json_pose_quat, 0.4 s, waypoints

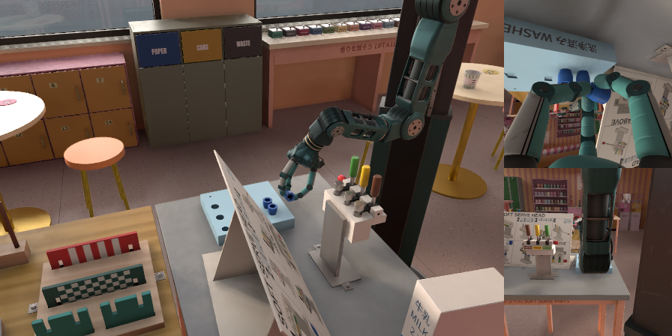R 375 -311 87, 57 -23 -78, 73 58 36, 11, tips 0 -4 146, 16 9 151, -16 9 151. Base. Camera 1307 -59 750, -80 -31 -52, -36 93 0
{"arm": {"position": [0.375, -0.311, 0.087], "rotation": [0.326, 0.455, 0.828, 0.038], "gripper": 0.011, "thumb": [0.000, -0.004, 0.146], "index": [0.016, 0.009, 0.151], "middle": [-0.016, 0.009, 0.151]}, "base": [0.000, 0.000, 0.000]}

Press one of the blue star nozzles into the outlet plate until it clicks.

{"arm": {"position": [0.405, -0.272, 0.084], "rotation": [0.432, 0.522, 0.733, 0.061], "gripper": 0.000, "index": [-0.001, -0.001, 0.142], "middle": [0.000, 0.000, 0.142]}, "base": [0.000, 0.000, 0.001]}
